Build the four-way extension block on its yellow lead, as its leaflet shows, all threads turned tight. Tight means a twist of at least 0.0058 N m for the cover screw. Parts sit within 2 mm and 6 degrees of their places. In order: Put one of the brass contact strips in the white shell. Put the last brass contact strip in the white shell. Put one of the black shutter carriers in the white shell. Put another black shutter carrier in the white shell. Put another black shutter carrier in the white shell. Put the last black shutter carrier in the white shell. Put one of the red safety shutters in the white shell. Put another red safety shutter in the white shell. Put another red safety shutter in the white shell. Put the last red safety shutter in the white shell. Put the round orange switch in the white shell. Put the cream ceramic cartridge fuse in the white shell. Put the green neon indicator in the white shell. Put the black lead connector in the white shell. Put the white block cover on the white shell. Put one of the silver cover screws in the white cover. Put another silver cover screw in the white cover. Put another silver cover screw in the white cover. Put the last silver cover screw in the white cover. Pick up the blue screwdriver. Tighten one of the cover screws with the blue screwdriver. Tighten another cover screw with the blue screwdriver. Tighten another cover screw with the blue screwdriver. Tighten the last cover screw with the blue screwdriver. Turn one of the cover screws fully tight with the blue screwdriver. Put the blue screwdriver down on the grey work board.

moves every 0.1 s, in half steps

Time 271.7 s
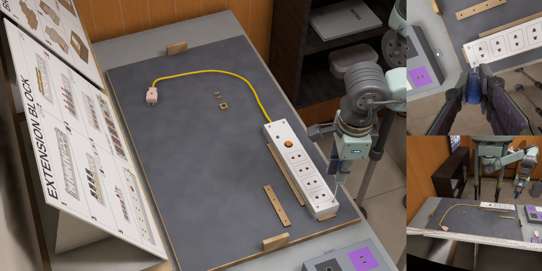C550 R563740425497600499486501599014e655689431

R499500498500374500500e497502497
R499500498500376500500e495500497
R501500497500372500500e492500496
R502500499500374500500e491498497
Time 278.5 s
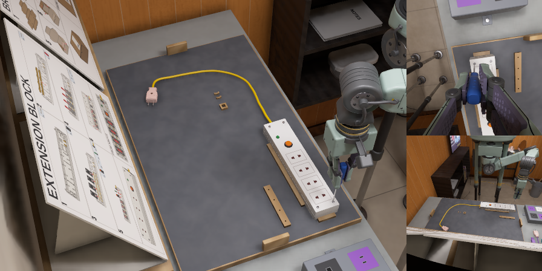C550 R564741424501600497402501480014e653691429

R503502501500504500500
R501502502499532498500
R500502500499564498500e498512494
R497502499501594497500
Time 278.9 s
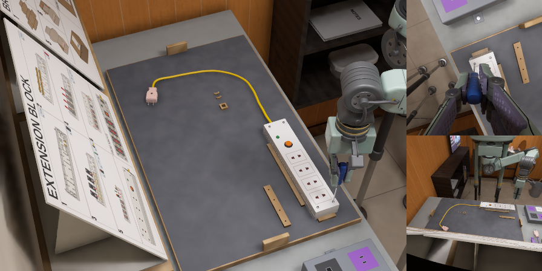C550 R564741425500600496400501510014e653693429

R496504499501614497500
R496504501500624500500e499530490
R498504501500624500500e505520496
R498504501501626502500e509510501
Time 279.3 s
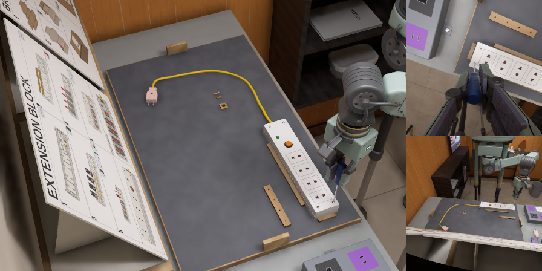C550 R563741425498600497444501583014e653699426

R498504501502626499500e506512498
R499504503500626500500e505500503
R499504503500626500500e504502501
R501504502500624500500e503500501
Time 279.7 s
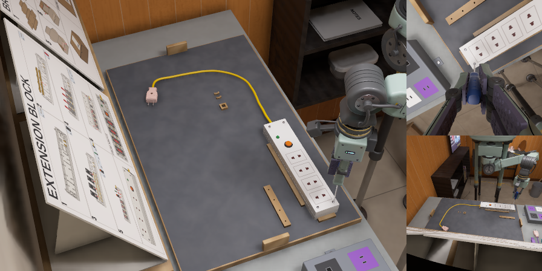C550 R563741425497600500531501595014e653700427

R501504502502624499500e503498501
R501504502502622499500e499504498
R501504502500622500500e500498500
R500504500502626499500e497502497
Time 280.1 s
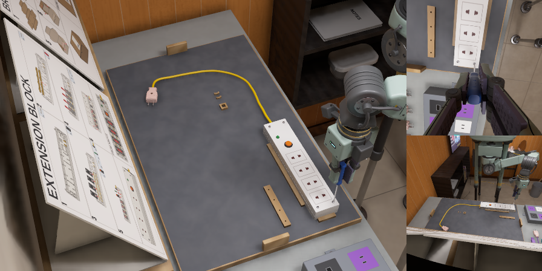C550 R564741425498600502593501537014e653699426

R502504499502626499500e497496499
R502504499502628499500e497498499
R502504499501624502500e496498499
R500504500500624500500e496494499
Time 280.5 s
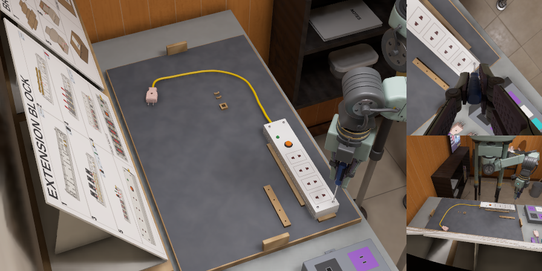C550 R564741425501600503586501449014e652699426

R500504500500626500500e492502496
R500504500500624500500
R499504498502618499500e488540483
R499504498502574499500
